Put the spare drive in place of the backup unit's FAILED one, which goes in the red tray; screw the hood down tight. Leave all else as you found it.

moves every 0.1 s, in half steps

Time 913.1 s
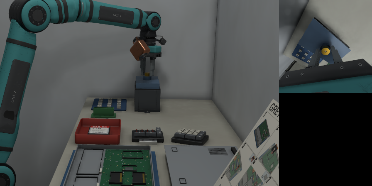C513 R511591750500600500581500442036

R499498498500390500500
R499498498500368500500
R499498498500358500500
R499496498500354500500
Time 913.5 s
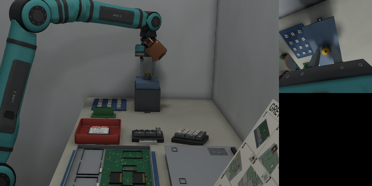C513 R511591751500600500600500505036

R499496498499354498500
R498496496499354498500
R497496497502354499500
R498498496500354500500
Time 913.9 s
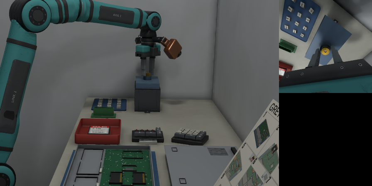C513 R511591751500600500571500570036

R499498498500354500500
R499498498500354500500
R497496499502354499500
R498496496502354499500
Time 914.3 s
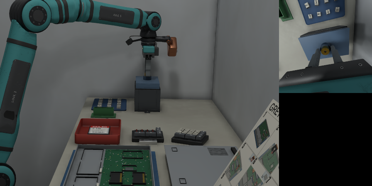C513 R511591751500600499485501599036

R498496496502360499500
R499498498500392500500
R499498498500430500500
R499498498500464500500
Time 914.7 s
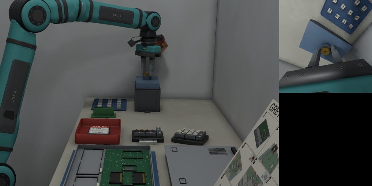C513 R511591751501600500430501571036

hold
hold
R497496499501500502464
hold
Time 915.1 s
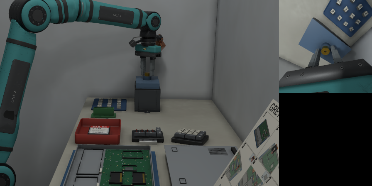C513 R511591751500600500423500564029

hold
hold
R499498498500504500500
R499498498500516500500
R499498498500538500500
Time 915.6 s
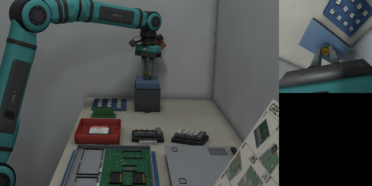C513 R511591750500600500425500566025

R499498498500574500500
R497498499500608500500
R497498499500632500500
R497498499500642500500
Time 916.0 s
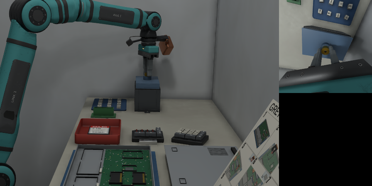C513 R512591750500600500467500594025

R497498499502646499500
R497498499502646499500
R497498499500646500500
R497498499500646500500
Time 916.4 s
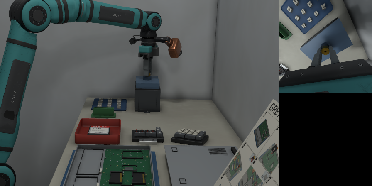C513 R511591750500600500547500588025

R497498499500646500500
R499498498500646500500
R499498498500636500500
R498498496500620500500
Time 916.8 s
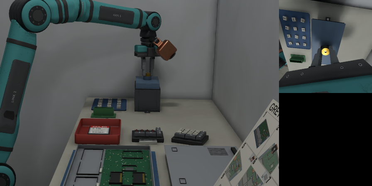C513 R511591751500600500596500526024

R498498496500584500500
hold
hold
hold
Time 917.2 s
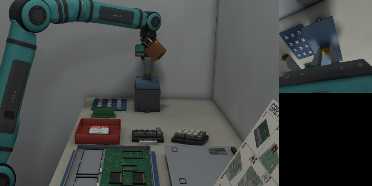C513 R511591750500600500600500491025

hold
hold
R499496498500518500500
R499496498500530500500
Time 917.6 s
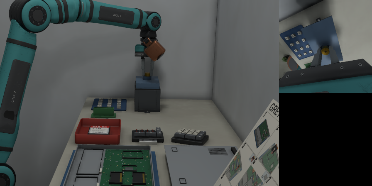C513 R511591750500600500599500489025

R499496498500534500500
R499496498500528500500
hold
hold
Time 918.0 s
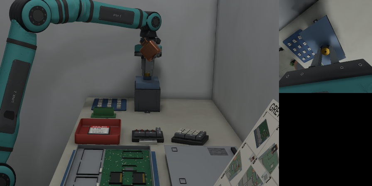C513 R511591751500600500596500472024

hold
hold
R499496498502516499500
R499496498502530499500
R498496496500534500500
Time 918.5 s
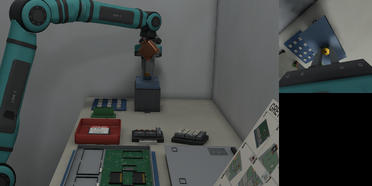C513 R511591751500600500594500465023

R498496496500528500500
R497496499500520500500
hold
hold
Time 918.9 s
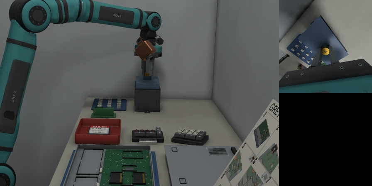C513 R511591750500600500590500456023

hold
hold
R499498498500504500527
hold
hold
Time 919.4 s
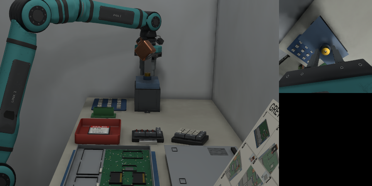C513 R511591751500600500589500455050

hold
R498486496
R497468497
R497438497500500500540
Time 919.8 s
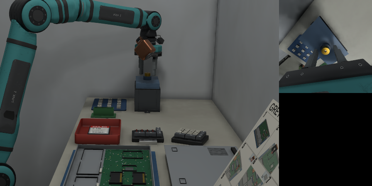C513 R511590751500600500589500454050

R497408499500500500540
R499388498500500500540
R499382498502500499536
R498396496
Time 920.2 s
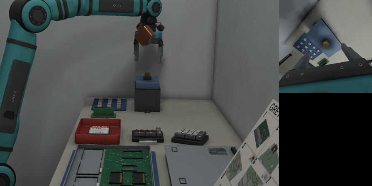C513 R511574751500600500589500454110

R498422496
R498450496500500500500
hold
hold
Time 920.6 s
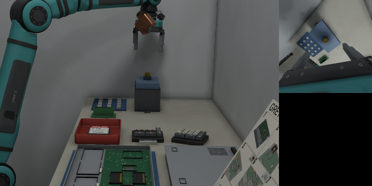C513 R511564750500600500589500454110

R497494499
hold
hold
hold
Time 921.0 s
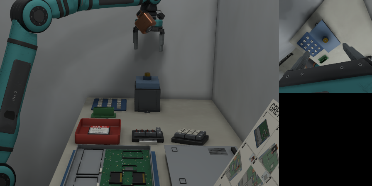C513 R511564751500600500589500454110

hold
hold
hold
hold
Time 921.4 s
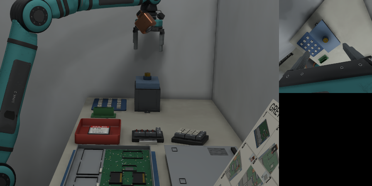C513 R511564751500600500589500454110

done
